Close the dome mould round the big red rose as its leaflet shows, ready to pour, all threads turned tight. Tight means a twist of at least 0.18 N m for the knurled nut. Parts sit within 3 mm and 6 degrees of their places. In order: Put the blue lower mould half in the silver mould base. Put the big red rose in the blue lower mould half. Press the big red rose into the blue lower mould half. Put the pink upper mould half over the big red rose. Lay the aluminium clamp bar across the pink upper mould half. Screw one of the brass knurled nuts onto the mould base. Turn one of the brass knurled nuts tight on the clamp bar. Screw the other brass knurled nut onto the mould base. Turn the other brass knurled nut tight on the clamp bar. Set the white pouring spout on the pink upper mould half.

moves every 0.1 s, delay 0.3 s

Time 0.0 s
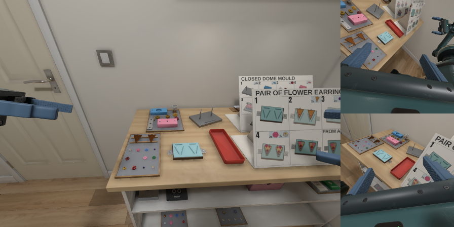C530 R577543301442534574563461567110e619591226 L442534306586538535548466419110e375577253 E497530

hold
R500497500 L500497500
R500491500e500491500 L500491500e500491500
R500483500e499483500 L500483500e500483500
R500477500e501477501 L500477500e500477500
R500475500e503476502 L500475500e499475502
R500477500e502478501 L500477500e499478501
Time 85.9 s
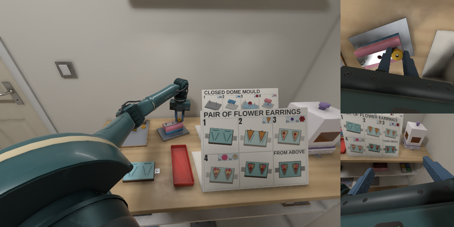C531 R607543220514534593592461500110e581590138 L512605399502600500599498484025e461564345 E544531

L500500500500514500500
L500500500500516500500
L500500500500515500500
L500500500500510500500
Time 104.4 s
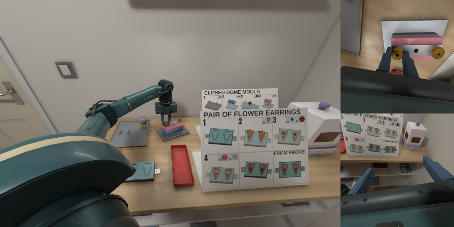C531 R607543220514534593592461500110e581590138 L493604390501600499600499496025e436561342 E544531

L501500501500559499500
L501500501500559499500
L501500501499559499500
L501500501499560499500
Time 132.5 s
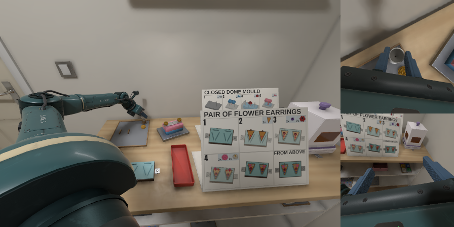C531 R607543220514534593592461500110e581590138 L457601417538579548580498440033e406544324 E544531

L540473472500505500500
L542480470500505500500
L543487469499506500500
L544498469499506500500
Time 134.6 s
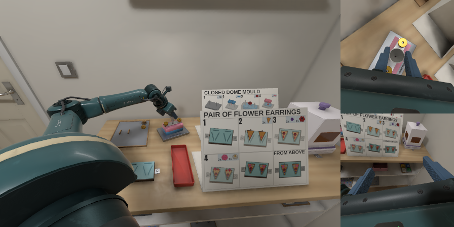C531 R607543220514534593592461500110e581590138 L504595395545580540568499427033e416554332 E544531

L500508500
L500508500
L500506500
L500503500
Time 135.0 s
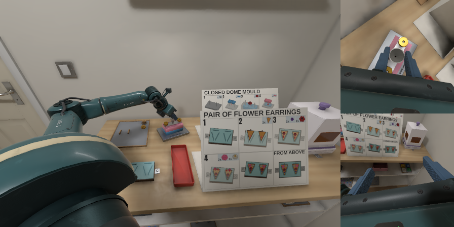C531 R607543220514534593592461500110e581590138 L504598395545580540568499427033e416555332 E544531

hold
hold
L500501500500500500513
hold
hold
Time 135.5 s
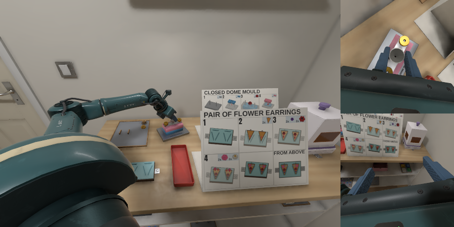C531 R607543220514534593592461500110e581590138 L504599396545580540568499427033e416555332 E544531

hold
L498494498
L493484494
L489473490
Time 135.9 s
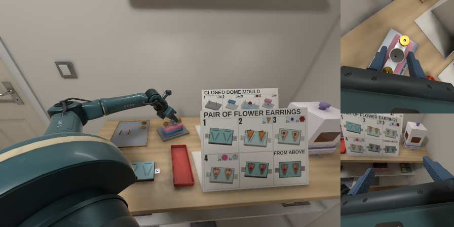C531 R607543220514534593592461500110e581590138 L504599395545580540568499427046e416555332 E544531

L486466488
L484464486
L484463485
L486466487
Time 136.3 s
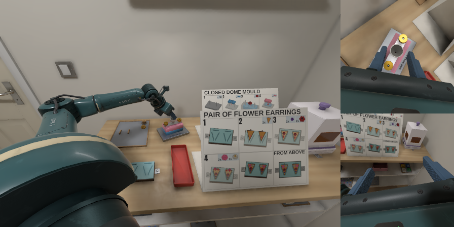C531 R607543220514534593592461500110e581590138 L499589392545579541568499427046e411549329 E544531

L489474490
L493484494
L497493498
hold
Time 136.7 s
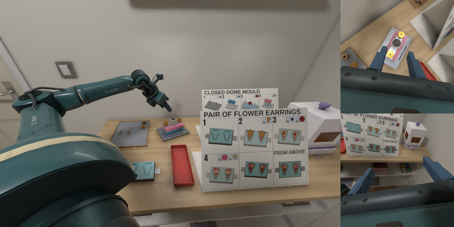C531 R607543220514534593592461500110e581590138 L493575386545580541568499427046e406543324 E544531

hold
hold
hold
hold
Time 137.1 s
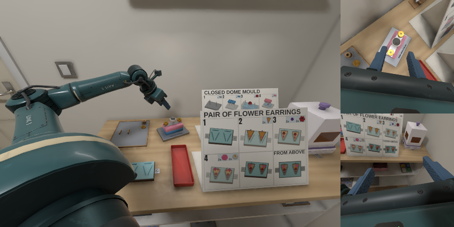C531 R607543220514534593592461500110e581590138 L492573385545580540568499427046e405542323 E544531

hold
hold
hold
hold
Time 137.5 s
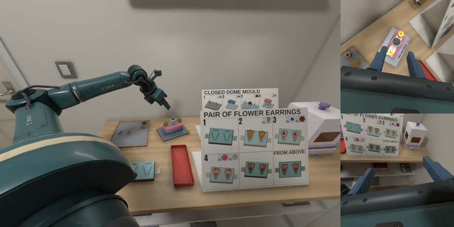C531 R607543220514534593592461500110e581590138 L492573385545580540568499427046e405542323 E544531

hold
hold
hold
hold
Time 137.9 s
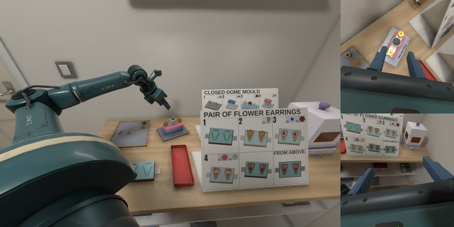C531 R607543220514534593592461500110e581590138 L492573385545580540568499427046e405542323 E544531

done
